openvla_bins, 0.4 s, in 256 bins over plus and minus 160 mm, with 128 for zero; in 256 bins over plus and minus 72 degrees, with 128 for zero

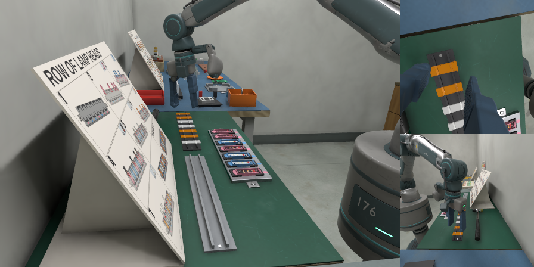R -25 -100 986, 16 92 36, 92 -1 -38, 57. Base. Camera 310, 2 -94 -35

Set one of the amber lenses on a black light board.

121 131 145 122 90 111 161 128 128 128
